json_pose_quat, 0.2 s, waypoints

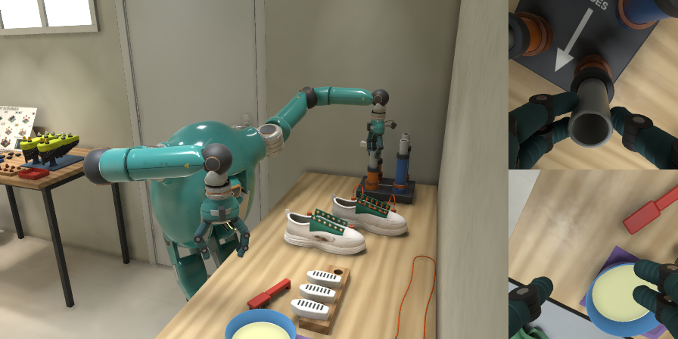R 541 -237 205, 0 1 -100, 39 92 1, 64, tips 0 -41 146, 12 40 147, -12 40 147. L 216 684 200, -3 0 -100, 88 -47 -2, 23, tips 0 20 145, 12 -19 146, -12 -21 146. Base. Camera 1313 -644 710, -79 52 -32, 56 83 -3
{"right": {"position": [0.541, -0.237, 0.205], "rotation": [0.001, -0.197, -0.980, -0.005], "gripper": 0.064, "thumb": [0.000, -0.041, 0.146], "index": [0.012, 0.040, 0.147], "middle": [-0.012, 0.040, 0.147]}, "left": {"position": [0.216, 0.684, 0.200], "rotation": [0.007, -0.856, -0.516, 0.011], "gripper": 0.023, "thumb": [0.000, 0.020, 0.145], "index": [0.012, -0.019, 0.146], "middle": [-0.012, -0.021, 0.146]}, "base": [0.000, 0.000, 0.000]}

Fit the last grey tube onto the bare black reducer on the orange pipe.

{"right": {"gripper": 0.065}, "left": {"position": [0.216, 0.684, 0.182], "rotation": [0.007, -0.856, -0.517, 0.010], "gripper": 0.008, "thumb": [0.000, 0.009, 0.141], "index": [0.012, -0.012, 0.144], "middle": [-0.012, -0.011, 0.143]}}
